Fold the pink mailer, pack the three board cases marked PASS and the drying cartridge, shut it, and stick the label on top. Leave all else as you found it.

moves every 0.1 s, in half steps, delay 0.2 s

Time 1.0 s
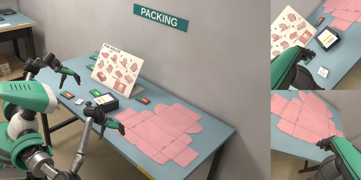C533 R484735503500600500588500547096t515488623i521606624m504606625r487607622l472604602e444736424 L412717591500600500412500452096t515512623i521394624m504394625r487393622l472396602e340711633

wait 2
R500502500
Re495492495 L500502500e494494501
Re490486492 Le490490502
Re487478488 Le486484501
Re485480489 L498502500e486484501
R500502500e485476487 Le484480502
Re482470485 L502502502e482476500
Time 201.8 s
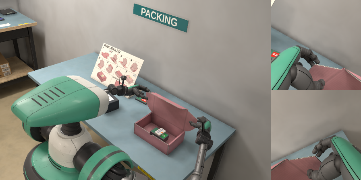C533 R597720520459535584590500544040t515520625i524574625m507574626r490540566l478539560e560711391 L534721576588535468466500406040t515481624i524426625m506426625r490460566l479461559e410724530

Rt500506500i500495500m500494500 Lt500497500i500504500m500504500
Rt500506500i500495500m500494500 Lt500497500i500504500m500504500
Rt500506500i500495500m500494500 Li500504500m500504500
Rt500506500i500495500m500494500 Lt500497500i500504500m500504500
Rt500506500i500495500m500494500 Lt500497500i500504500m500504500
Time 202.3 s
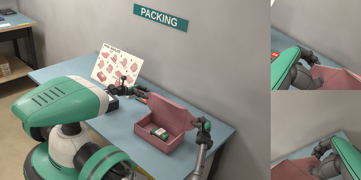C533 R597720520459535584590500544020t515530625i524566625m507564626r490540566l478539560e560711391 L534721576588535468466500406026t515474624i524433625m506433625r490460566l479461559e410724530

Rt500506500i500495500m500494500 Lt500497500i500504500m500504500
Rt500506500i500495500m500494500 Lt499497500i500505500m500504500
Rt500506499i500495500m500493499 Lt499497500i500505500m500504500
Rt500506499i500494500m499499499 Lt500497500i500505500m500504500
Rt500502499i500494500 Lt500496500i500505500m500504500
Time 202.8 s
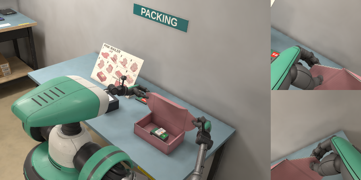C533 R597720520459535584590500544004t515538625i524558626m507556626r490540566l478539560e560711391 L534721576588535468466500406016t515470624i524439625m506439625r490460566l479461559e410724530

Rt500504499i500498500m499496499 Li500505500m500504500
Rt501514495i499495497m499489496r500500499l501500498 Lt500496500i500505500m500505500
Rt503525489i497490495m499485493r500500497 Lt500496500i500505500m500499500
Rt504533484i497487493m499482490l501500497 Lt500496500
Rr500500497 Lt500496501
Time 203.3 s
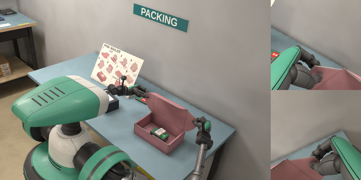C533 R597720520459535584590500544000t515540625i524553625m506554626r490540565l479539559e560711391 L534721576588535468466500406004t515465624i524447626m506445625r490460566l479461559e410724530

R498500498500504500500t505530485r500500497l501500497 Lt500499500m500501500
R493500495500512500500r500500497 Lt501489496i498508497m500507498r500500499l500500499
R486500493500518500500r500500497l500500498 L497502495500492500500t502478490i496513494m499512495r500500497l500500497
R482500494500520500500r500500497l500500498 L493504487500476500500t504471486i495517492m499513493
R478502495500524502500 L489504480500464502500r500500497
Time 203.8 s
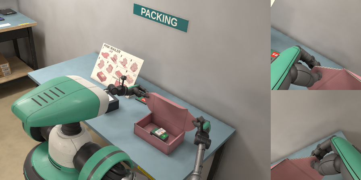C533 R596720520463535586592500540000t514541624i525553625m505555626r490540561l479539555e560711390 L534721576588535468466500406000t515462624i524449626m506446625r490460565l479461559e410724530

R472504492500532502500m499482489r500501498l500501498 L488506474500460502500i496517493m499512494r500500497l501499498
R467504491500538500500 L489506470500460500500l501499498
R463502492500538500500 L492506465500462500500i497518492m499513493r500500497l500499498
R460500497500534500500r499501499l500501499 L496506464498464500500
R459500499500532502500 L502506463498466500500t504473487r500499497l500500498
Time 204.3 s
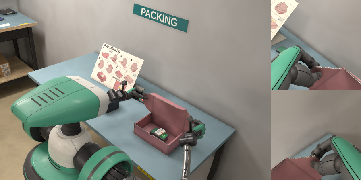C533 R592720516486535592599500515000t515542624i525553625m508555626r490541557l479540552e554721387 L531720572593535495495501400000t514460623i522449626m505447624r490460561l479460555e411735521

R458502503500530502500 L505506460500470500500
R457502508500528500500m496482490r500502499l500501499 L511506459500472500500m499511494r500499498l500499498
R458500513500524500500 L516506460500476500500
R461500517500520500500e477520544 L520504463498478500500
R464500520500518500500i495486494m497484492e479514544 L523506464498482500500m500509495r499499499l500499499e539506475
